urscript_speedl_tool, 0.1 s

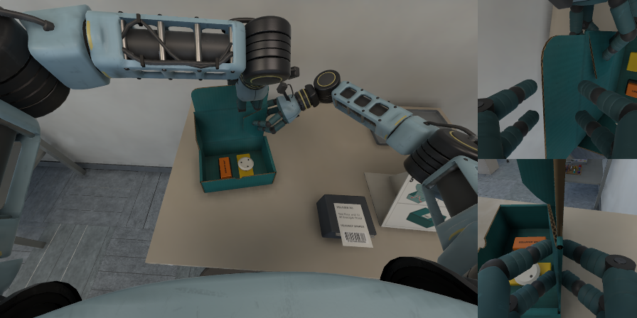R 60 449 428, -85 51 -13, -14 0 99, 3, tips 19 -10 129, 19 9 128, -19 9 128, -19 -7 128. L 16 306 407, -10 75 66, 11 67 -74, 40, tips 18 28 131, 19 -28 131, -19 -28 131, -19 28 131. Base. Head -3 57. Camera 608, 0 84 54, 100 0 0

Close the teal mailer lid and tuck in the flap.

speedl(in_tool([0.000, 0.000, 0.000, 0.00, 0.00, 0.00]), a=5) # right
rq_move(255) # right
set_thumb([0.000, 0.000, 0.000]) # right
set_index([0.000, 0.000, 0.000]) # right
set_middle([0.000, 0.000, 0.000]) # right
set_ring([0.000, 0.000, 0.000]) # right
speedl(in_tool([0.005, 0.072, -0.030, -0.06, -0.04, -0.01]), a=5) # left
rq_move(165) # left
set_thumb([0.000, 0.000, 0.000]) # left
set_index([0.000, 0.000, 0.000]) # left
set_middle([0.000, 0.000, 0.000]) # left
set_ring([0.000, 0.000, 0.000]) # left
set_base([0.000, 0.000, 0.00])
set_head([0.00, 0.00])
